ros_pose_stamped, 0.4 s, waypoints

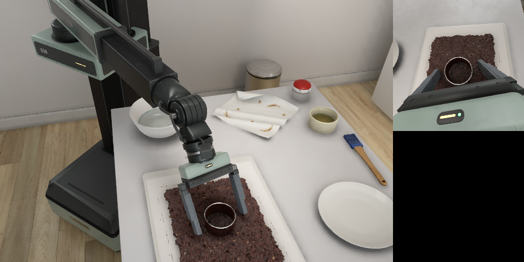R 432 861 953, 30 52 -80, 87 -50 0, 110. Camera 885 1084 1633, -65 -41 -64, -53 85 0
pose: {position: {x: 0.4317, y: 0.8609, z: 0.9532}, orientation: {x: -0.821, y: -0.474, z: -0.276, w: 0.158}}
gripper: {position: 0.1100}

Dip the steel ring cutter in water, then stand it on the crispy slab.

pose: {position: {x: 0.4312, y: 0.8611, z: 1.0039}, orientation: {x: -0.821, y: -0.474, z: -0.276, w: 0.159}}
